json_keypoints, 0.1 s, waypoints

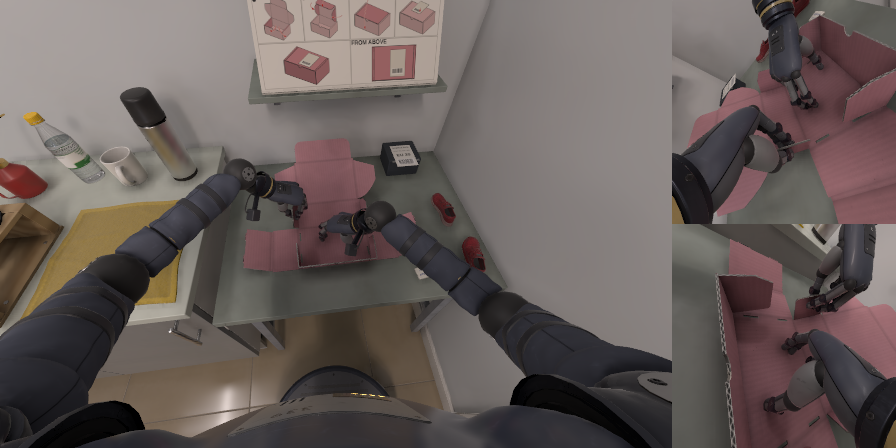R 522 -29 16, 1 1 -100, 58 82 1, 84, tips 15 -3 124, 24 96 125, 7 96 125, -10 40 66, -22 39 60. L 602 96 69, 14 2 -99, -15 99 0, 0, tips 15 -37 124, 23 -49 125, 7 -51 125, -10 -41 58, -21 -41 53. Base. Head -3 54. Camera 119 -4 672, 59 -3 -81, -5 -100 0
{"right": {"points": [521.2, -30.3, 136.3, 492.6, -71.3, 15.6, 552.1, 13.4, 17.1], "thumb": [15.3, -2.6, 124.1], "index": [23.7, 95.7, 125.0], "middle": [6.6, 96.2, 124.9], "ring": [-10.2, 40.3, 66.2], "little": [-21.7, 39.3, 59.8]}, "left": {"points": [584.4, 93.7, 187.3, 600.3, 106.0, 68.6, 603.2, 86.2, 68.6], "thumb": [14.6, -37.1, 124.0], "index": [23.5, -49.4, 125.1], "middle": [6.7, -51.2, 125.1], "ring": [-9.5, -40.6, 58.0], "little": [-21.4, -40.6, 52.8]}, "base": [0.0, 0.0, 0.000], "head": [-0.053, 0.943]}

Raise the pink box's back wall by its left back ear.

{"right": {"points": [520.7, -34.1, 117.6, 489.6, -77.2, -2.3, 550.3, 9.9, -2.4], "thumb": [12.8, -1.1, 124.3], "middle": [5.8, 104.0, 125.6], "ring": [-10.1, 40.0, 66.0], "little": [-21.4, 39.1, 60.0]}, "left": {"points": [563.2, 90.0, 186.1, 578.3, 102.1, 67.3, 581.0, 82.3, 67.3], "thumb": [17.3, -54.3, 117.3], "index": [21.3, -41.7, 121.9], "middle": [5.6, -42.3, 120.6], "ring": [-10.5, -41.7, 56.8], "little": [-21.3, -41.3, 51.4]}, "base": [-0.1, 0.0, 0.000], "head": [-0.071, 0.951]}
